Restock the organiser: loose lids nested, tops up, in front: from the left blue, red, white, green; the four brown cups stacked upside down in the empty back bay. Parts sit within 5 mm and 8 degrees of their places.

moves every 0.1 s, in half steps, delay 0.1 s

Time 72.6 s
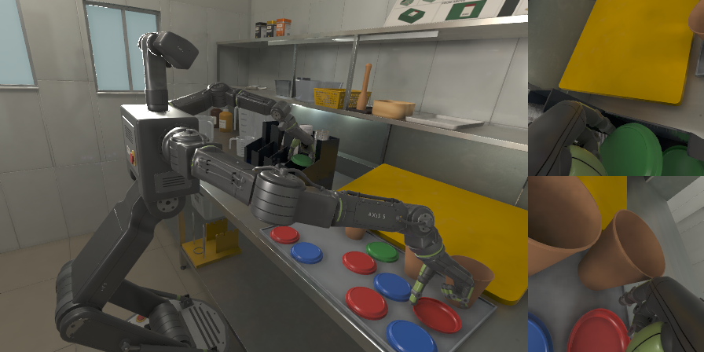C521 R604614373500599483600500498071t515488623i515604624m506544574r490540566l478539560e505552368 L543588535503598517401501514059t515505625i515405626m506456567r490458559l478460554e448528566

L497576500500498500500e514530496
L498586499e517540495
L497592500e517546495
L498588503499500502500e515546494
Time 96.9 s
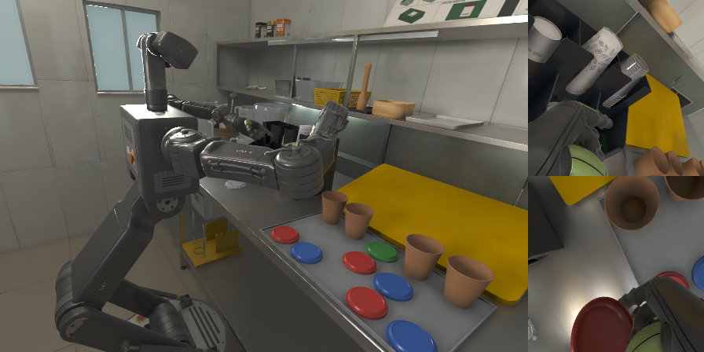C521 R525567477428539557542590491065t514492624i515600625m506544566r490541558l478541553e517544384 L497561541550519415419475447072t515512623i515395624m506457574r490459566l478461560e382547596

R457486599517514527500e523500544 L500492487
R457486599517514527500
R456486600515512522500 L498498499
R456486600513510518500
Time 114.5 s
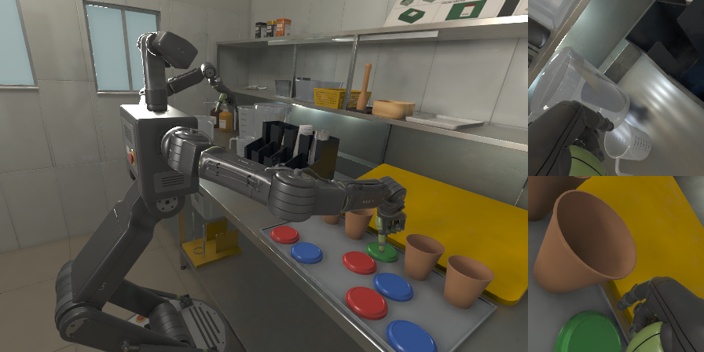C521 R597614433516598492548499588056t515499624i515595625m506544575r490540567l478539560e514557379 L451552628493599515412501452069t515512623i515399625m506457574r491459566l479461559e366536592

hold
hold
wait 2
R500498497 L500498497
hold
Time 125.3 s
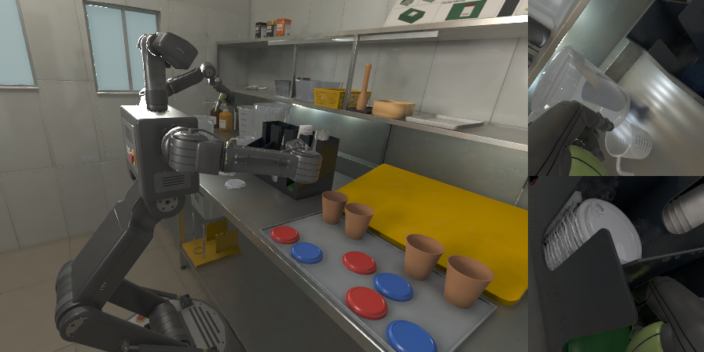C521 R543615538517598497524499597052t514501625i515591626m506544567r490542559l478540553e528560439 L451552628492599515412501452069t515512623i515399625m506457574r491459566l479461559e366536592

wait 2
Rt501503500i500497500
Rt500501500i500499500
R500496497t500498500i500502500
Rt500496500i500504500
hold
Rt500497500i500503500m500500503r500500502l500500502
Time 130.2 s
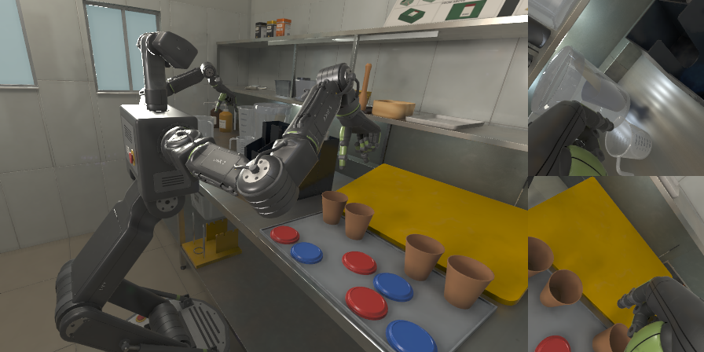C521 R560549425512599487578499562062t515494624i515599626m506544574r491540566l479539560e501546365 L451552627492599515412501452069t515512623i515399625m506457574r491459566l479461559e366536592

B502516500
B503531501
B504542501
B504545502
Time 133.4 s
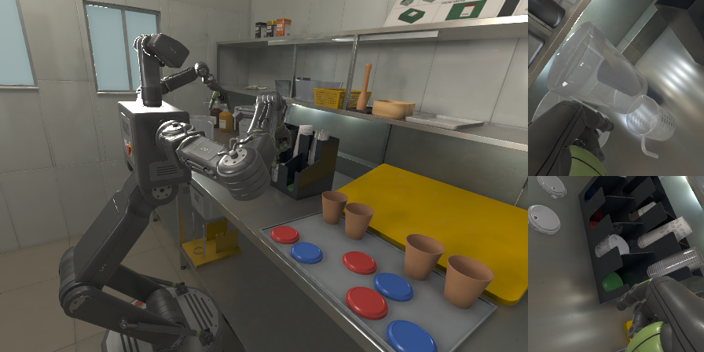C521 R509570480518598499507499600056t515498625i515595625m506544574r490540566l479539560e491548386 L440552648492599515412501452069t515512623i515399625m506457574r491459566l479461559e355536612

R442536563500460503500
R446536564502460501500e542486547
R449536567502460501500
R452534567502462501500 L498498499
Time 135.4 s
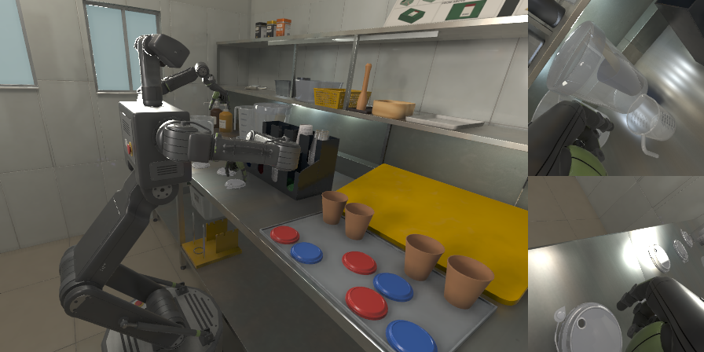C521 R472616553508599515414499551056t515498625i515595625m506544574r490540566l479539560e517562465 L440552648492599515412501452069t515512623i515399625m506457574r491459566l479461559e355536612

hold
hold
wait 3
R501496498
hold
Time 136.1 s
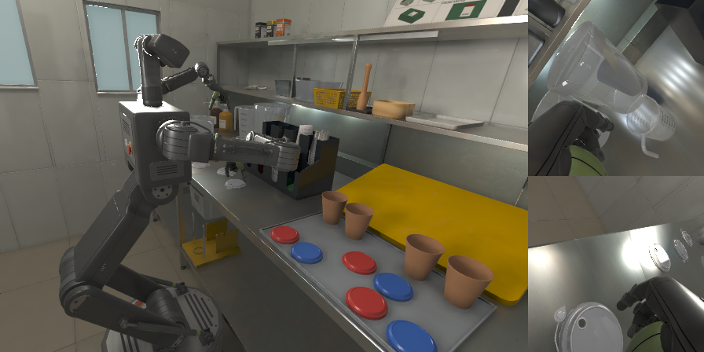C521 R472616553508598515414499552056t515498625i515595625m506544574r490540566l479539560e517562464 L440552648492599515412501452069t515512623i515399625m506457574r491459566l479461559e355536612

hold
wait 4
R497502498500498500500
R496508499
R497510500500498500500
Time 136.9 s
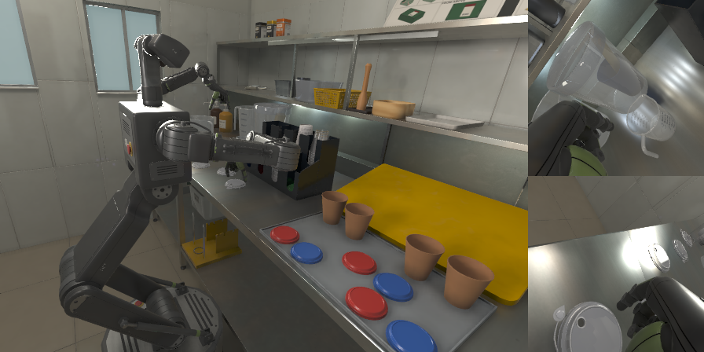C521 R472616553508598515414499551056t515498625i515595625m506544574r490540566l479539560e516562465 L440552648492599515412501452069t515512623i515399625m506457574r491459566l479461559e355536612

R497508500500498500500
R496508499500496500500
R496508499
R498508499
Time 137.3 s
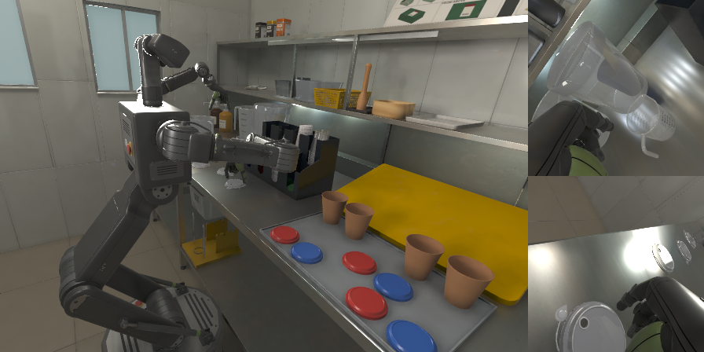C521 R471618553508598515413499549056t515498625i515595625m506544574r490540566l479539560e516564466 L440552648492599515412501452069t515512623i515399625m506457574r491459566l479461559e355536612

R500508497
R500508497
R500506497
R500506497
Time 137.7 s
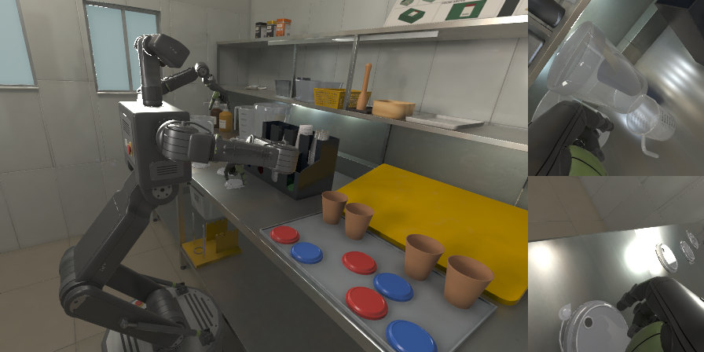C521 R471620553508598515413499549056t515498625i515595625m506544574r490540566l479539560e516565466 L440552648492599515412501452069t515512623i515399625m506457574r491459566l479461559e355536612

R500508497
R500498497t500501500
hold
hold
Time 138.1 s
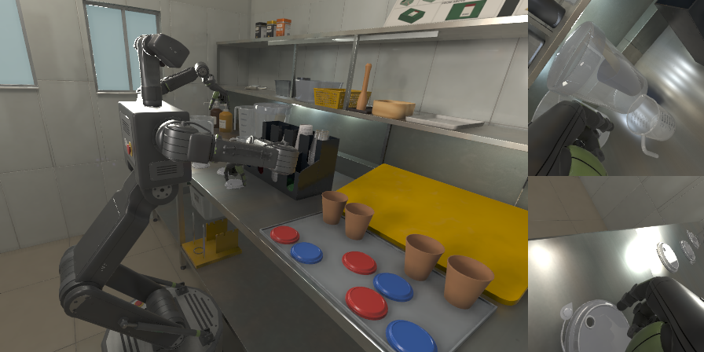C521 R471621553508598515413500549056t515498625i515595625m506544574r490540566l479539560e516565466 L440552648492599515412501452069t515512623i515399625m506457574r491459566l479461559e355536612

hold
hold
Ri499500501
hold
Rt500503500i499495501
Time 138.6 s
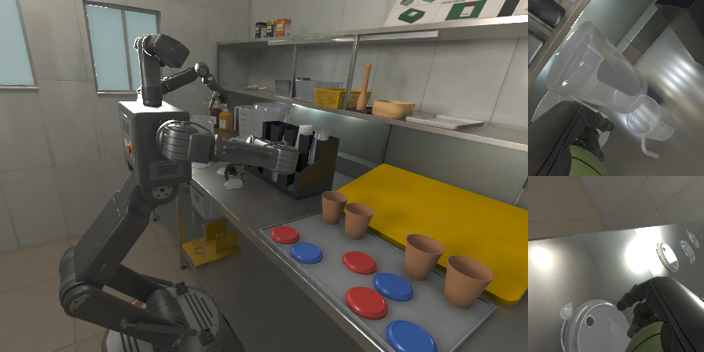C521 R471621553508598515413500549056t515499625i515595626m506544574r490540566l479539560e516565466 L440552648492599515412501452069t515512623i515399625m506457574r491459566l479461559e355536612

R498498499t500505500i500497500
R499498502
Rt500499500i501498499
Rt500503500i501497500m500500499r500500499l500500499
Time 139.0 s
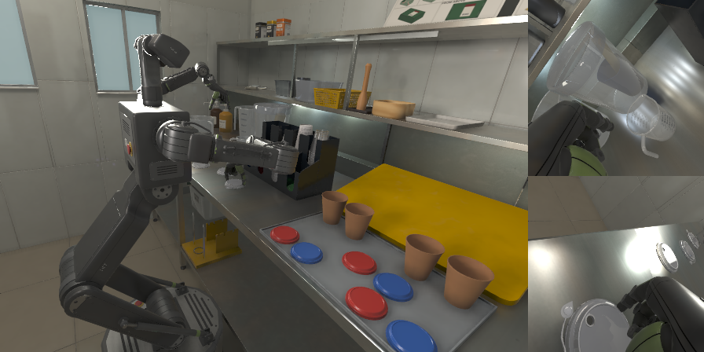C521 R471621554508598515413499549053t515501624i515593625m506544574r490540566l479539560e516565466 L440552648492599515412501452069t515512623i515399625m506457574r491459566l479461559e355536612

Rt500506501i500495501m500500497r500500497l501500497
Ri500497501
Rt501508501i500494501m500500497r500500497l501500497
R500498497t501507500m500500497r500500497
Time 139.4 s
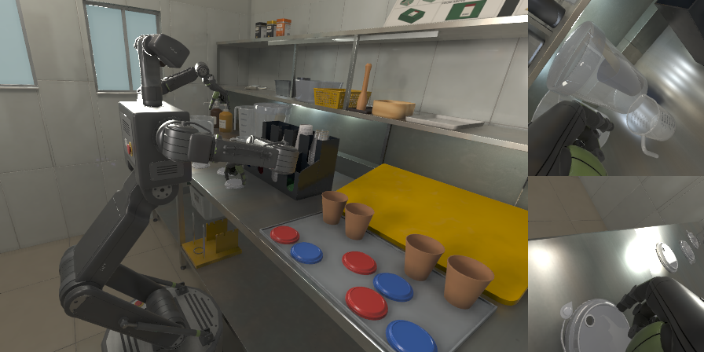C521 R471621554508598515413499549051t515502625i515593626m506544571r490540563l479539557e516565466 L440552648492599515412501452069t515512623i515399625m506457574r491459566l479461559e355536612

Rm500500497r500500497l500501498
Ri500493500m500500497r500501498
hold
R500496497m500500498r500501499l500501499
R500492497
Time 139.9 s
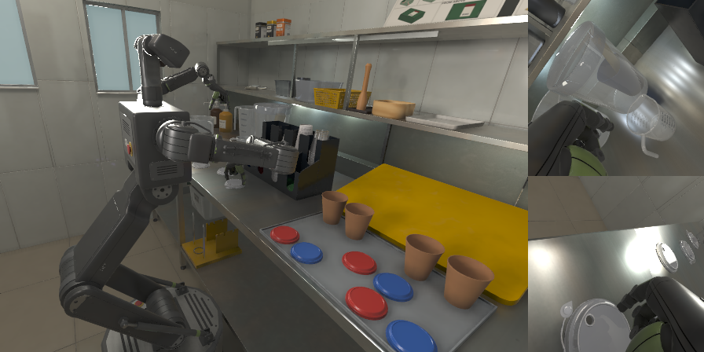C521 R471621554508598515413499549051t515502624i514592625m506544567r490541560l479540555e516565466 L440552648492599515412501452069t515512623i515399625m506457574r491459566l479461559e355536612

R500488497
R500484497
R500478497498502499500
R501470498498504499500
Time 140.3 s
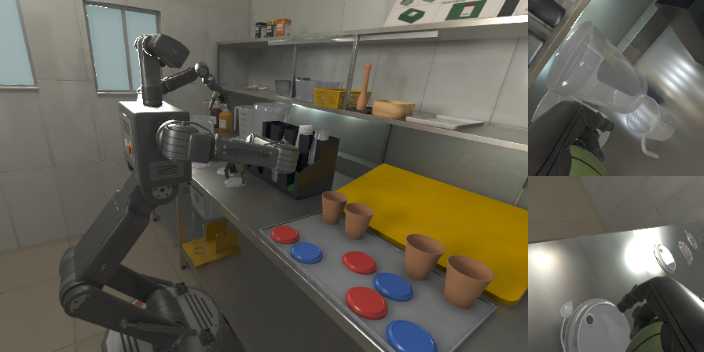C521 R471618554508599515413500549051t515502624i514592625m506544566r490541560l479541554e516564466 L440552648492599515412501452069t515512623i515399625m506457574r491459566l479461559e355536612

R504456498500512500500
R511444496500522500500
R521438496501532498500
R529440495501538498500e509448476
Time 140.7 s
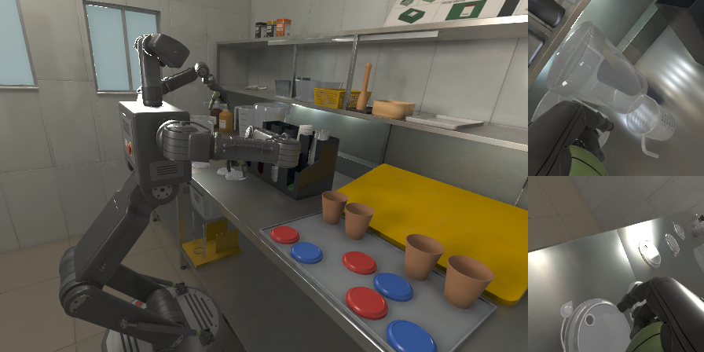C521 R474607553511599513422500562051t515502624i514592625m506544566r490541560l479541554e517556464 L440552648492599515412501452069t515512623i515399625m506457574r491459566l479461559e355536612

R537444496500540500500
R541448497500540500500
R545450498500538500500
R548452497501538498500
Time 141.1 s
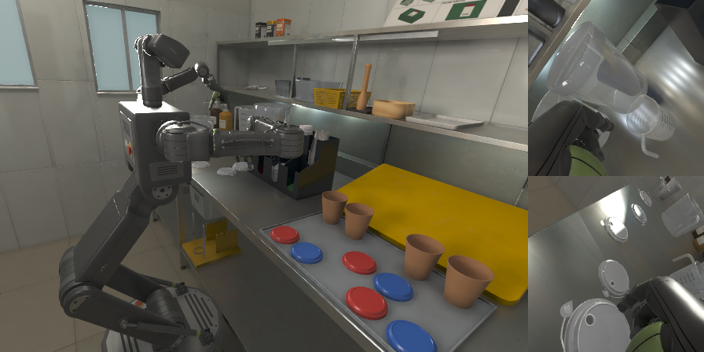C521 R483596553514599510443500582051t515502624i514592625m506544566r490541560l479541554e518547458 L440552648492599515412501452069t515512623i515399625m506457574r491459566l479461559e355536612

R551454497501540498500
R552458498501540498500
R554460500500540500500
R556462501500540500500e498470490
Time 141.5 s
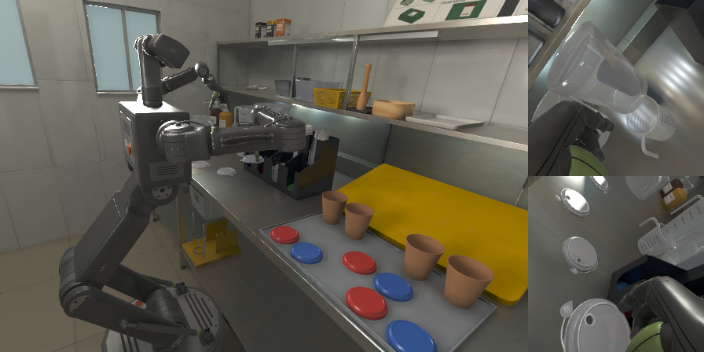C521 R494586553516598506469500595051t515502624i514592625m506544566r490541560l479541554e518541455 L440552648492599515412501452069t515512623i515399625m506457574r491459566l479461559e355536612

R557464502501540498500e495468496
R559464503501540498500
R559468506500538500500
R564470510500538500500t499506500i501494501r499501499
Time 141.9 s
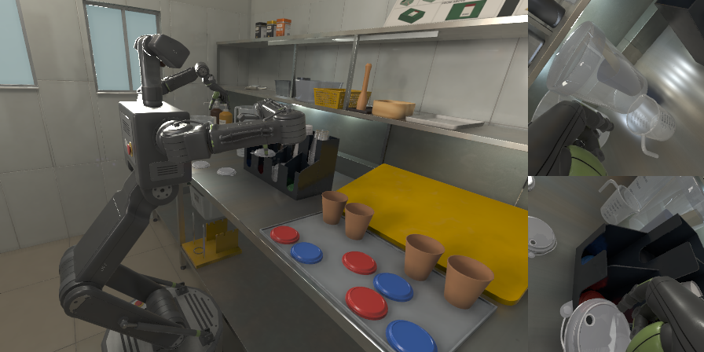C521 R507579554517599501498499600051t515502624i514592625m506544566r490541560l479541554e517535454 L440552648492599515412501452069t515512623i515399625m506457574r491459566l479461559e355536612

R570474515500534497500
R572478519500528497500
R559486519500516500500
R542494515500508500500e496496517
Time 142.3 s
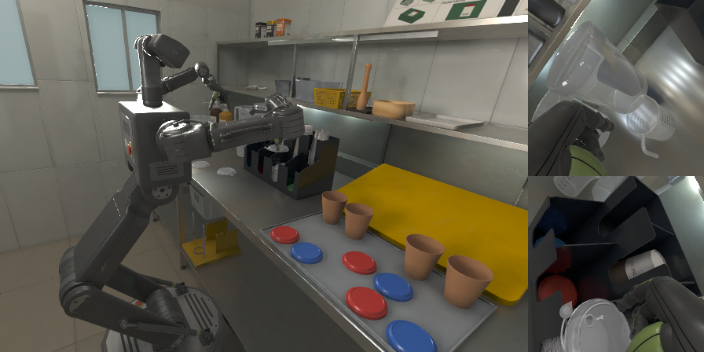C521 R521575558517599497518500598051t514502624i515592626m506544566r490542559l478541554e516534458 L440552648492599515412501452069t515512623i515399625m506457574r491459566l479461559e355536612

R519498508
R506496499
hold
hold
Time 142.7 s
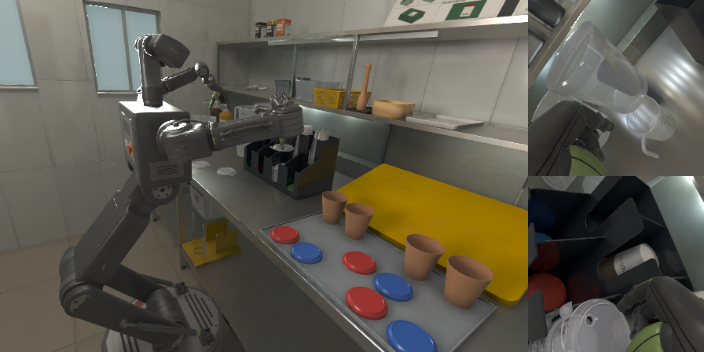C521 R524575559517598497520500598051t514502624i515592626m506544566r490542559l478541554e516533460 L440552648492599515412501452069t515512623i515399625m506457574r491459566l479461559e355536612

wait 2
Rt501506501
R501500498
R506504499
R510508500
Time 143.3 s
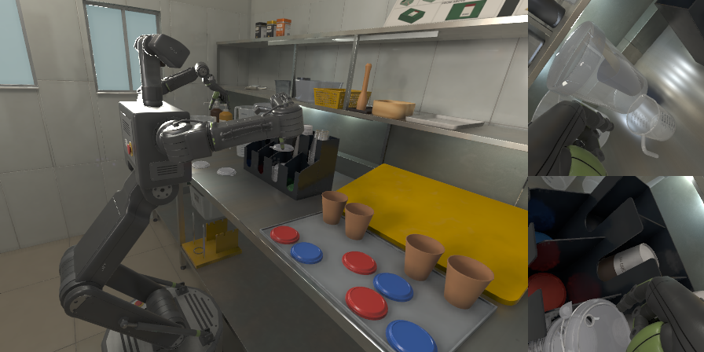C521 R524575559517598497519500598051t515502625i515592626m506544566r490542559l478541554e516533460 L440552648492599515412501452069t515512623i515399625m506457574r491459566l479461559e355536612

R516514502503500500500
R516526502
R511540499
R504548498
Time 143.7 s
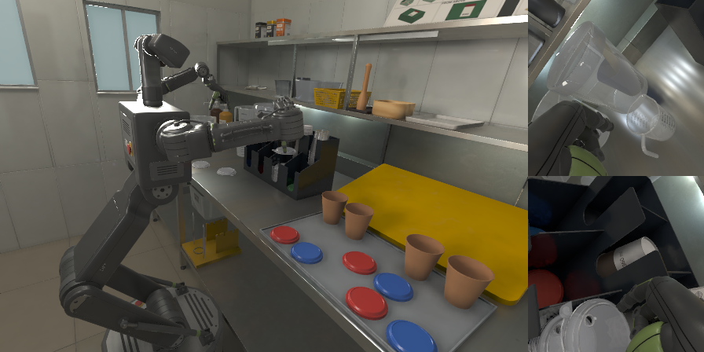C521 R528580560518598498520499598051t515502625i515592626m506544566r490542559l478541554e517536460 L440552648492599515412501452069t515512623i515399625m506457574r491459566l479461559e355536612

R500552497
R500552497
R500546497
R500536497e501512506
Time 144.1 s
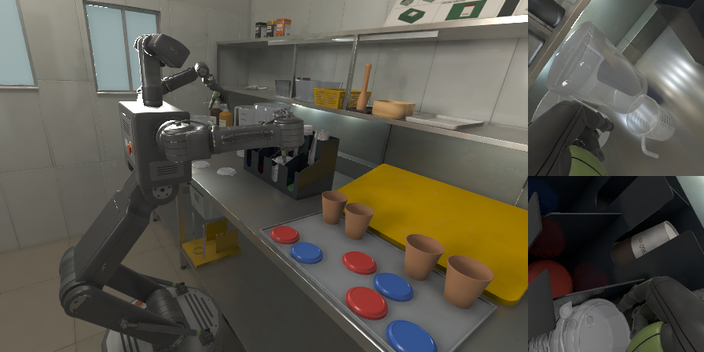C521 R528593560518598498520499598051t515502625i515592626m506544566r490542559l478541554e518543460 L440552648492599515412501452069t515512623i515399625m506457574r491459566l479461559e355536612

R498528496
R498518496
R498512496
R500504497
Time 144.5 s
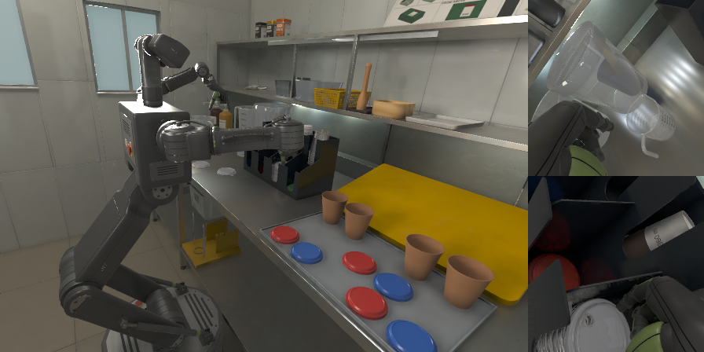C521 R528598560518598498520499598051t515502625i515592626m506544566r490542559l478541554e518544460 L440552648492599515412501452069t515512623i515399625m506457574r491459566l479461559e355536612

Rt502506500
hold
hold
hold
